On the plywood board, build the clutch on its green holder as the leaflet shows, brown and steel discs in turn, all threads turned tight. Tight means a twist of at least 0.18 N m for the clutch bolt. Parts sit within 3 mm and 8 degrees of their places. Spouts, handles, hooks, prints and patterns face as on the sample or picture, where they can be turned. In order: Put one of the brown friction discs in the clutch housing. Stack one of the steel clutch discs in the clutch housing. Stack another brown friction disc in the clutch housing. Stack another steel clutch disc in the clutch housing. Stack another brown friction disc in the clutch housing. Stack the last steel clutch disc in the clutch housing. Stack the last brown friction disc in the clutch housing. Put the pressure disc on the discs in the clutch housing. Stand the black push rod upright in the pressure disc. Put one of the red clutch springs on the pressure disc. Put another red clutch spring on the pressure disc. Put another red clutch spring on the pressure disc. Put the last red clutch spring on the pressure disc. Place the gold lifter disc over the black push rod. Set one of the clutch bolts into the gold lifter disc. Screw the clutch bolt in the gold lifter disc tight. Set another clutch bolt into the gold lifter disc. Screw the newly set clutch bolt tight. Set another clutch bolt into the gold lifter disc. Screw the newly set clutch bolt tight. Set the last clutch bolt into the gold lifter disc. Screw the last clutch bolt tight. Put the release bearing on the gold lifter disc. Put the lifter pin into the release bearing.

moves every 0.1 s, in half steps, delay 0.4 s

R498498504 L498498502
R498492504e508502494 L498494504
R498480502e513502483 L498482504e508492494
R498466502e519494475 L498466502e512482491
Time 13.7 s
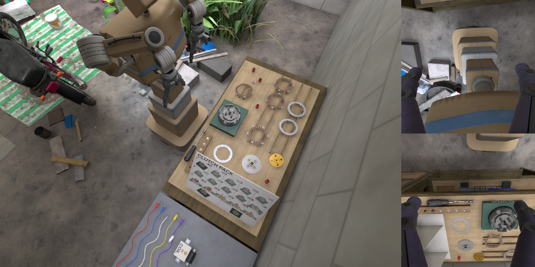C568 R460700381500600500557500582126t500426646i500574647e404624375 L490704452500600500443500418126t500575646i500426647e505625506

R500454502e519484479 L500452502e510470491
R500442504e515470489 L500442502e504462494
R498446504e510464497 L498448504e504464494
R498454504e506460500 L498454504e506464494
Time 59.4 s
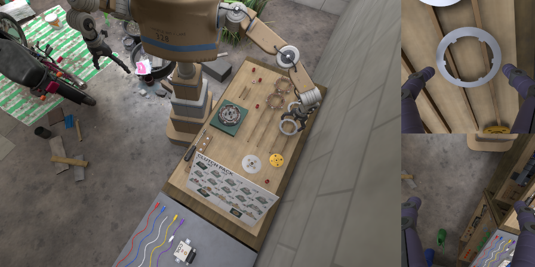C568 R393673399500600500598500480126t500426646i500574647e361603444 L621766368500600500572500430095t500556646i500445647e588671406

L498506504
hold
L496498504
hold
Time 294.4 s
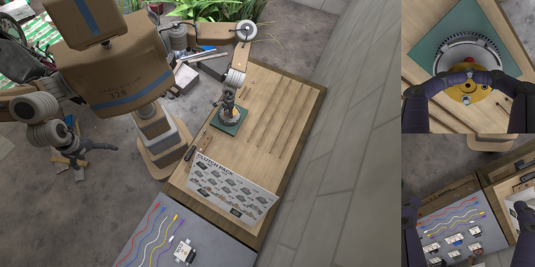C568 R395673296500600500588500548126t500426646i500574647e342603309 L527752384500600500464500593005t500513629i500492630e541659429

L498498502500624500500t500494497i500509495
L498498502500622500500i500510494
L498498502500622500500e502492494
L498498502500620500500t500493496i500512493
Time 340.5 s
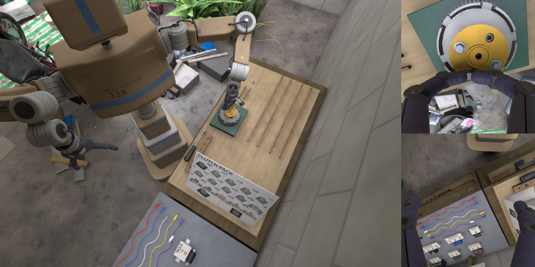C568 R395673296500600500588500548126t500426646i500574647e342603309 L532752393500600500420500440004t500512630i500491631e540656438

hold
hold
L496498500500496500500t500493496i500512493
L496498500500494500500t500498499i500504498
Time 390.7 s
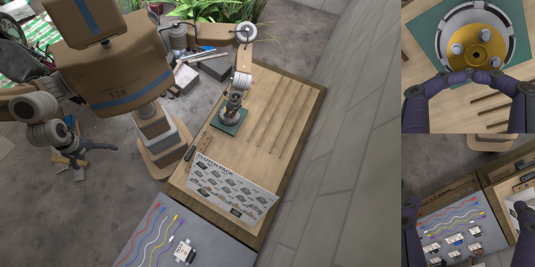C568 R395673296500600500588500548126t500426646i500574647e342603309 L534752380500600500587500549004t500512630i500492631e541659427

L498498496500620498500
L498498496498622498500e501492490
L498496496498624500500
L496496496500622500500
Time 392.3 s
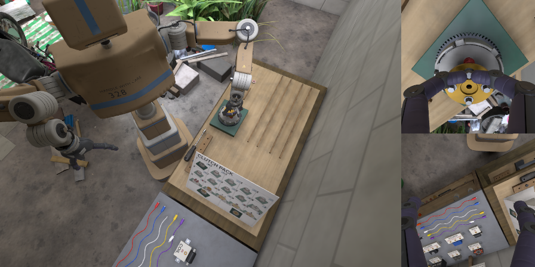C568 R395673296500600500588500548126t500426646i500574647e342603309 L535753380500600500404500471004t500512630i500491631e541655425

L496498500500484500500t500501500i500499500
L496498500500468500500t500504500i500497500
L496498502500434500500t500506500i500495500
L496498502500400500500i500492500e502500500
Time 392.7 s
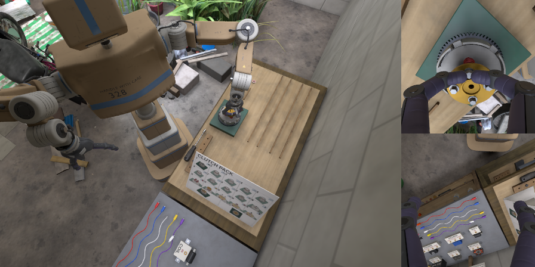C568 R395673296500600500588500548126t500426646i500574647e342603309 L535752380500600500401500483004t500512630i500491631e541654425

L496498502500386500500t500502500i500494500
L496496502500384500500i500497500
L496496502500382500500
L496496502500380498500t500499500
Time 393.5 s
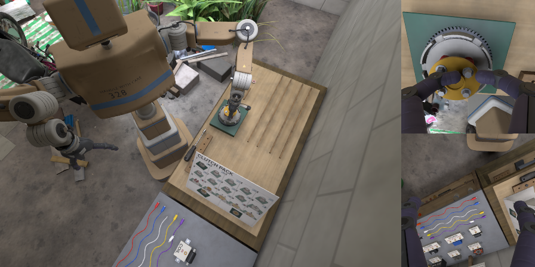C568 R395673296500600500588500548126t500426646i500574647e342603309 L534753380499600500469500405017t500517630i500483631e541656426

L496496500500382500500
L498498500500380500500
L498498500500382500500e500504496
L496496500500380500500
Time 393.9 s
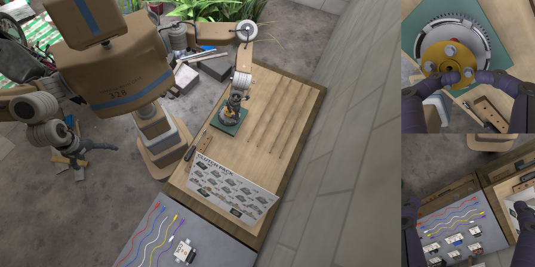C568 R395673296500600500588500548126t500426646i500574647e342603309 L534753380500600500542500409017t500516630i500483631e541657426

L496496498500384500500
L496498500500382500500
L498496500500382500500e502502492
L498496500500380500500
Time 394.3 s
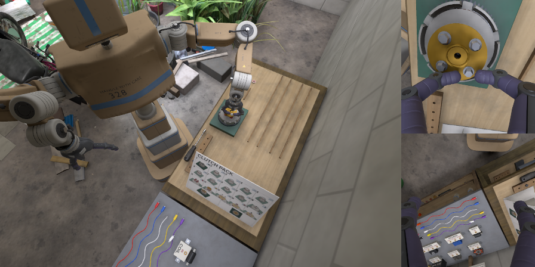C568 R395673296500600500588500548126t500426646i500574647e342603309 L534753380500600500596500472017t500516630i500483631e541659427

L498496500500380500500
L498496500500382500500
L500498502500382500500
L498498502500380500500e500500494
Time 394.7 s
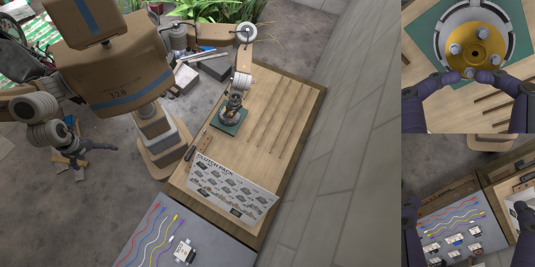C568 R395673296500600500588500548126t500426646i500574647e342603309 L534753380500600500585500552017t500516630i500483631e541660427

L498496502500382500500
L498496500500390500500
L498498502500428500500
L498496500500470500500
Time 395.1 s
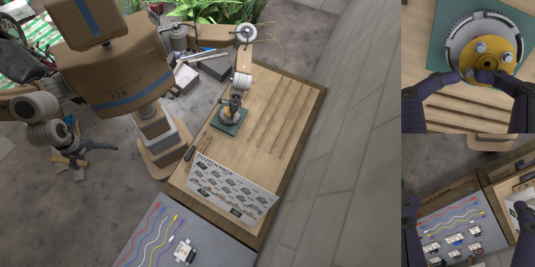C568 R395673296500600500588500548126t500426646i500574647e342603310 L534753379500600500506500600017t500516630i500483631e541661427

L498496500
hold
Lt500495500i500506500
hold
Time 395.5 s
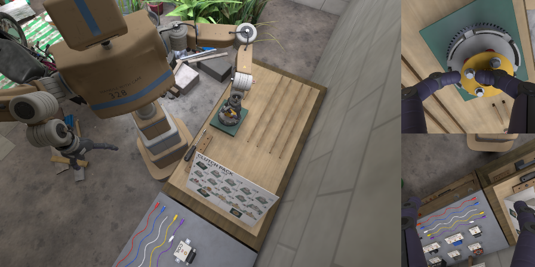C568 R395673296500600500588500548126t500426646i500574647e342603309 L535753379500600500438500579017t500516630i500483631e541661427

hold
Lt500502499i500506499
Li500506499
Lt500502500i500506500
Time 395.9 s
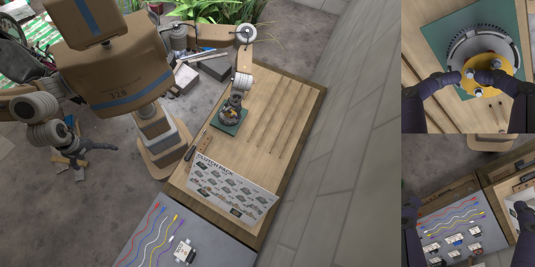C568 R395673296500600500588500548126t500426646i500574647e342603309 L535753379500600500436500577015t500515630i500484631e541661427

Lt500499500i500501499
Lt500496499i500503497
L494498502500508500500t500496498i500504497
L496496502500548500500t500496498i500506497
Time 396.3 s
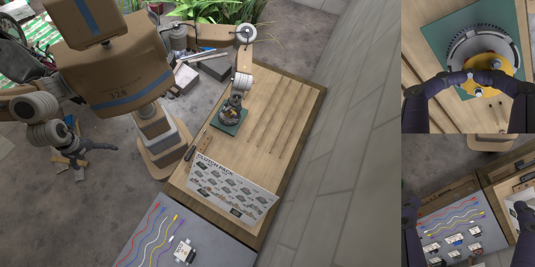C568 R395673296500600500588500548126t500426646i500574647e342603309 L535753379500600500436500577006t500515630i500492631e541661427

L496496502500592500500t500496498
L496498502500616498500i500508496
L496498502500620500500t500495497i500509495e500494496
L496498502500622500500t500494497
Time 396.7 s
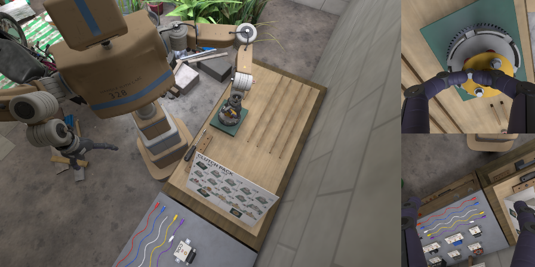C568 R395673296500600500588500548126t500426646i500574647e342603309 L535753379500600500441500581005t500513630i500492630e541661427

L498498502500622500500i500510494
L498498500500620500500t500493496i500511493
L498498500500620500500e502488492
L498498500500622500500t500492496i500513492
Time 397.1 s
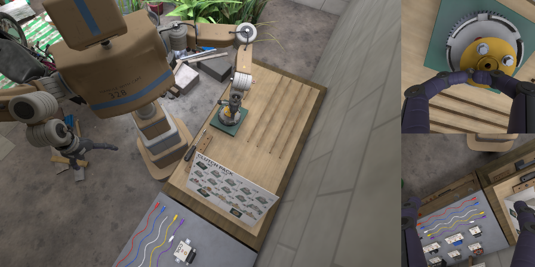C568 R395673296500600500588500548126t500426646i500574647e342603309 L534753379500600500507500600004t500513630i500492631e541661427

L500498500498622500500
L500498500498624500500t500491495i500514491
L500498498500622500500
L498498498500622500500t500490495i500516490
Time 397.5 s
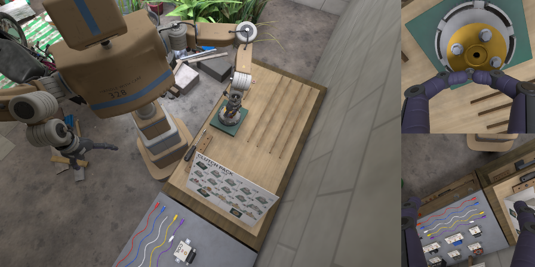C568 R395673296500600500588500548126t500426646i500574647e342603309 L534753380500600500587500550004t500513630i500492631e541659426

L498498498498622500500e501492490
L498498496498624500500
L498498496498622500500
L498498496500620500500
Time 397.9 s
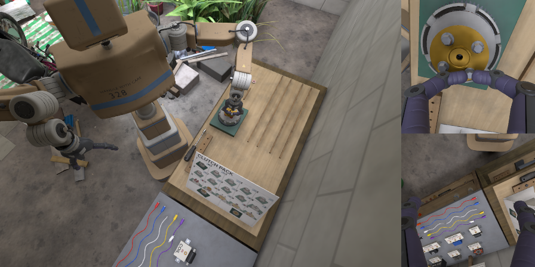C568 R395673296500600500588500548126t500426646i500574647e342603309 L534753380500600500594501465004t500513630i500492631e541658427

L496498496500624500500
L496498496498624500500
L496498496498624500500e502490492
L496498496498624500500
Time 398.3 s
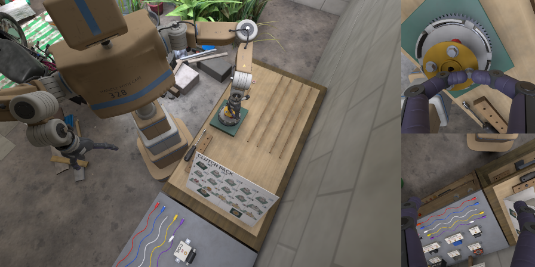C568 R395673296500600500588500548126t500426646i500574647e342603309 L535753380499600500534500406004t500512630i500492631e541657426

L496498496500624500500
L494498498500622500500
L494498498500616500500
L494498498498572500500
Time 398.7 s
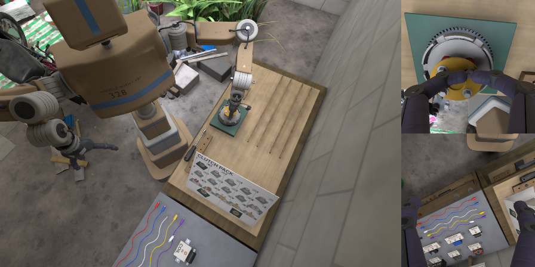C568 R395673296500600500588500548126t500426646i500574647e342603309 L535753380500600500449500414004t500512630i500491631e541656426

hold
hold
hold
Lt500493495i500513492
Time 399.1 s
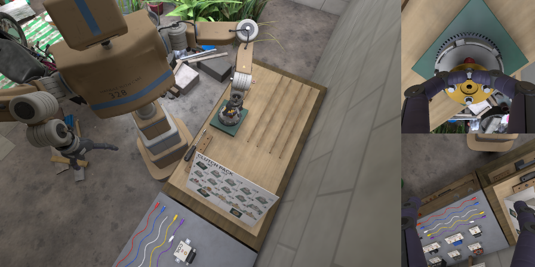C568 R395673296500600500588500548126t500426646i500574647e342603309 L535753380500600501402500478004t500512630i500491631e541655425

L494498500500494500500t500498499i500505498
L494498500500482500500t500501500i500499500
Re504500502 L494498500500466500500t500504500i500497500e500496492
L496498500500432500500t500506500i500495500
L496496502500400500500t500504500i500492499
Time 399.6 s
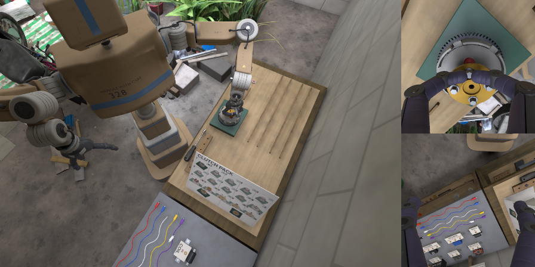C568 R395673296500600500588500548126t500426646i500574647e342603309 L535753380500600500401500483004t500512630i500491631e541655425

L496496504500386500500
L496498502500384500500i500497500
L496498500500382500500
L496498500500380500500i500501500e502502496
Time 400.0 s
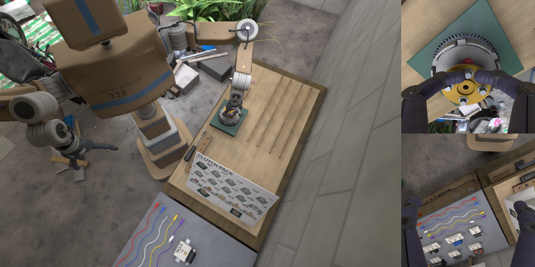C568 R395673296500600500588500548126t500426646i500574647e342603309 L535753380500600500413500450012t500516630i500488631e541654425

L496496500500382500500
L496496500500382500500
L496496502500382500500
L496496500500380500500
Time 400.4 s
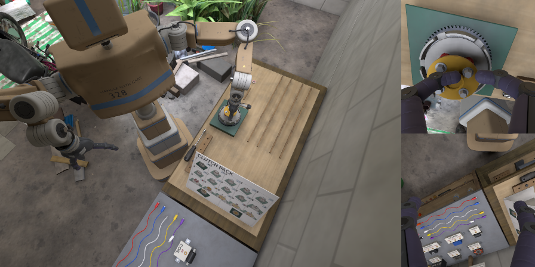C568 R395673296500600500588500548126t500426646i500574647e342603309 L535753380500600500480500402017t500517630i500483631e541657426

L496496500500384500500
L496498500502382500500e500504494
L498498500500380500500
L498496498500380500500
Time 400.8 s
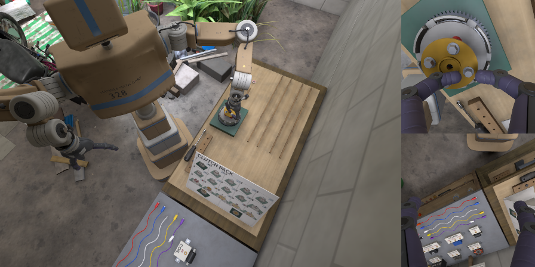C568 R395673296500600500588500548126t500426646i500574647e342603309 L534753380500600499560500420017t500517630i500484631e541657427

L498496500500380500500e500504496
L496496500500382500500
L496498500500380500500
L498498500500382500500
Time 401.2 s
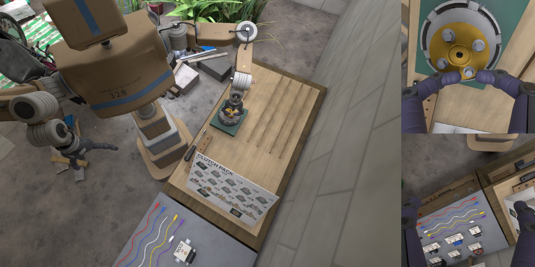C568 R395673296500600500588500548126t500426646i500574647e342603309 L534753380500600500598500481017t500517630i500484631e541659427

L498496500500384500500e501500490
L498496500500382500500
L498496500500380500500
L498496502500382500500
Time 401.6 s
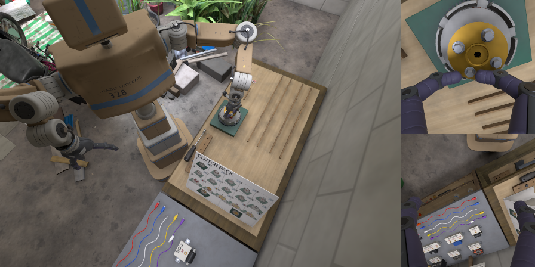C568 R395673296500600500588500548126t500426646i500574647e342603309 L534753379500600500571500570017t500517630i500484631e541660427

L498498502500380500500
L498496502500388500500
L498496500500428500500
L498496500500472500500
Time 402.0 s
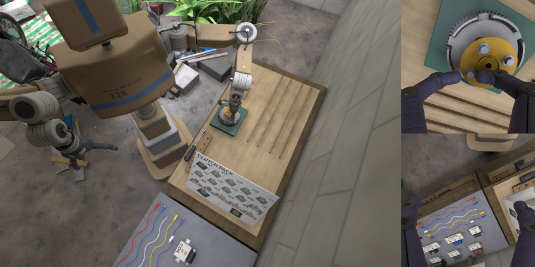C568 R395673296500600500588500548126t500426646i500574647e342603310 L534753379500600500496500600017t500517630i500484631e541660427

hold
L498496502500500500500
L496498502t500495500i500505500
hold
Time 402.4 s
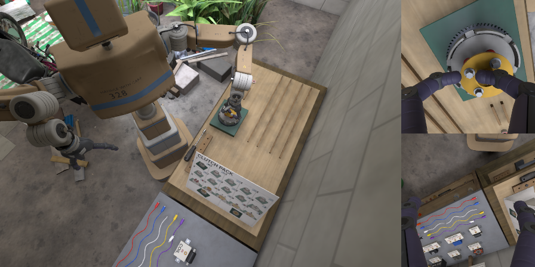C568 R395673296500600500588500548126t500426646i500574647e342603310 L535753379500600500437500578017t500517630i500484631e541662427

Lt500495500i500505500
Lt500496500i500505500
L498496500t500501500i500505500
Li500505500
Lt500499498i500502498
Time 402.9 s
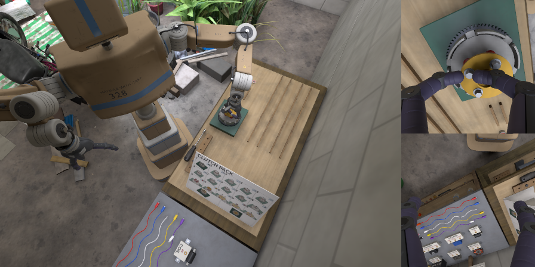C568 R395673296500600500588500548126t500426646i500574647e342603310 L535753379500600500437500577009t500513630i500488631e541662427

Lt500496498i500504497
L496498502500508500500
L496496502500548500500t500495498i500506497e500494496
L496496500500592500500t500495497i500507496
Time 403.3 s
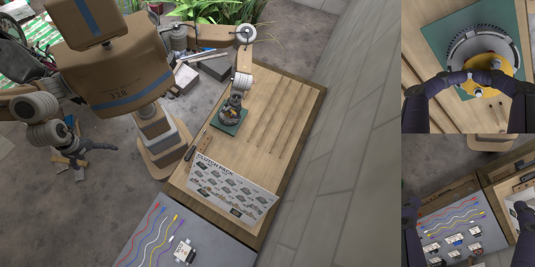C568 R395673296500600500588500548126t500426646i500574647e342603310 L535753379500600500437500577005t500513630i500492631e541662427

L496498500500614498500t500494497i500508495
L496498500500618498500i500509495
L498498500500620500500t500493496i500510494e502488492
L498498500500622500500
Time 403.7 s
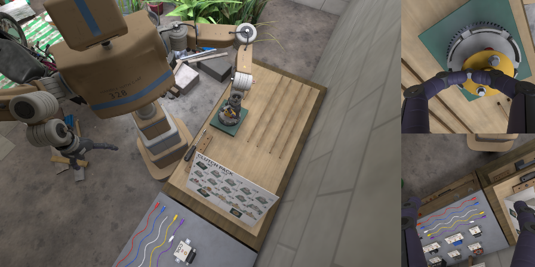C568 R395673296500600500588500548126t500426646i500574647e342603310 L534753379500600500456500590004t500512630i500491631e541662427

L498496500500622500500t500492496i500511493
L498496500500622500500
L498496498500620500500t500491495i500513492
L498496498498618500500
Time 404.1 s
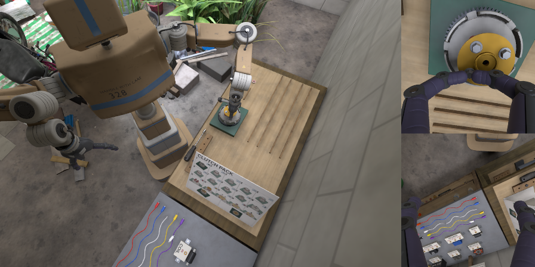C568 R395673296500600500588500548126t500426646i500574647e342603309 L534753380500600500528500596004t500512630i500491631e541660427

L498496498498620500500t500490494i500515491e500494496
L498496498500622500500
L498498498500620500500i500516489
L498498498500624500500
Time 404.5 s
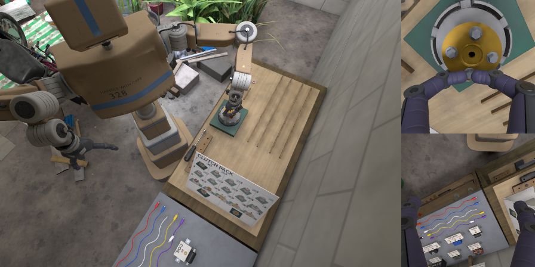C568 R395673296500600500588500548126t500426646i500574647e342603310 L534753380500600500592500540004t500512630i500491631e541659427

L496496496498620500500e501490490
L496496496498620500500
L496496496498620500500
L496496498500614500500
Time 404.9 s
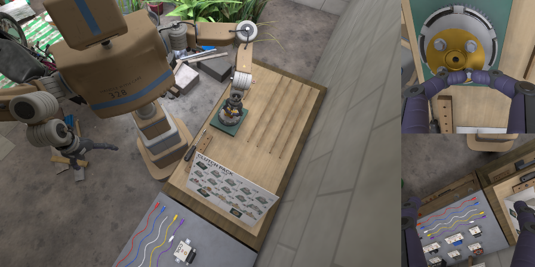C568 R395673296500600500588500548126t500426646i500574647e342603309 L534753380500600500585501447004t500512631i500491631e541658427

L496496498500572500500
L494496498500530500500
hold
hold
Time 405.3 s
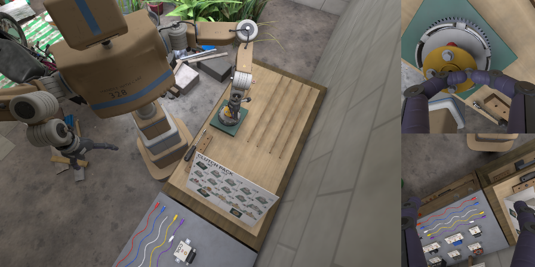C568 R395673296500600500588500548126t500426646i500574647e342603309 L535753380500600500525500403004t500512631i500491631e541657426

L494496498498522500500
L494496498498546500500t500485490i500523483
L494496498500566500500t500484488i500524481
L494496498500576500500t500483488i500526480e501492490
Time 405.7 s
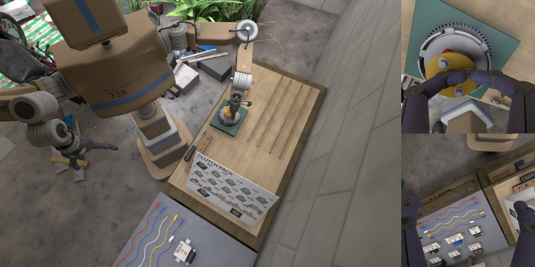C568 R395673296500600500588500548126t500426646i500574647e342603309 L535753380500600501492501400004t500512631i500491631e541657426

L496498498500582500500t500483487i500526479
L496496498500580500500i500527479
L496498500500576500500t500482487i500528478
L496498500500568500500
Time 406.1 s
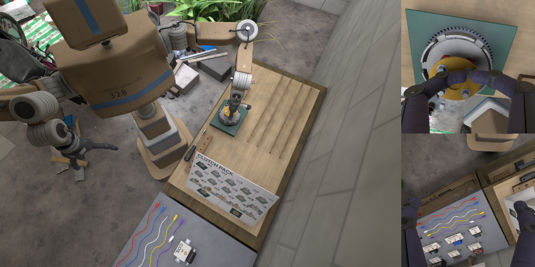C568 R395673296500600500588500548126t500426646i500574647e342603309 L535753380500600500458500409004t500511631i500491631e541656426

L496498500500566500500t500481485i500529476
L496498500500560500500
L496498500500538500500i500530475
hold
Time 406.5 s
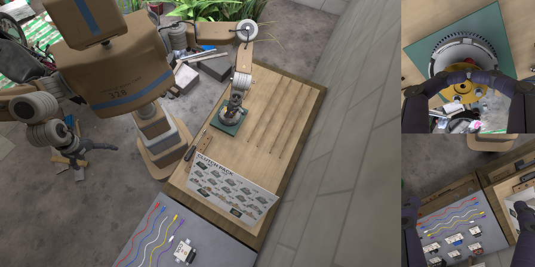C568 R395673296500600500588500548126t500426646i500574647e342603309 L535753380500600500417500445004t500511631i500491632e541655425

hold
hold
Lt500489493i500518489
Lt500501500i500501500
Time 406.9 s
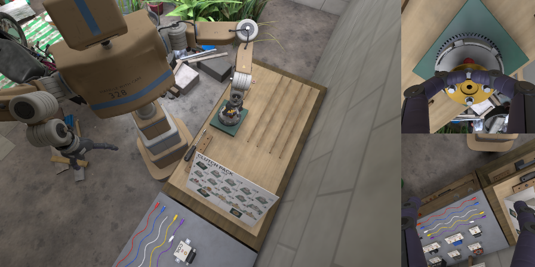C568 R395673296500600500588500548126t500426646i500574647e342603309 L535753380500600500403500475004t500511631i500490632e541655425

Lt500502500i500498500
Lt500504500i500496500
Lt500510500i500488500
Lt500507499i500489499
Li500493499
Li500498499
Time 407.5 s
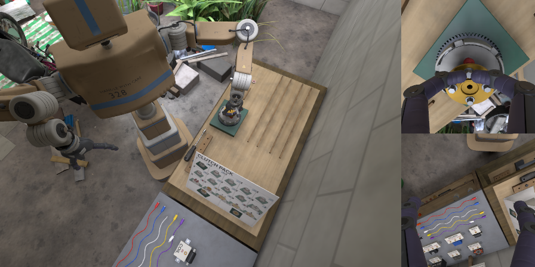C568 R395673296500600500588500548126t500426646i500574647e342603309 L535753380500600500403500476005t500512631i500490632e541655425

hold
Li500501500
hold
hold
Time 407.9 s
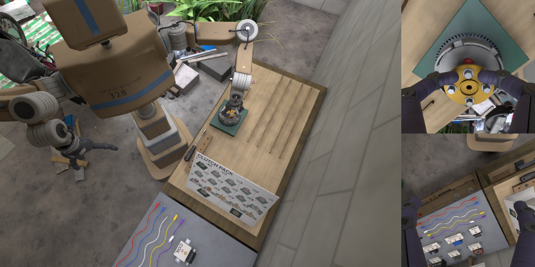C568 R395673296500600500588500548126t500426646i500574647e342603309 L535753380500600500403500476024t500520630i500480631e541655425

L498482502t500504500i500496500
L500470508500498500500
L514466529500488500500
L527470553500478500500
L536484570500468500500
L542498576500462500500
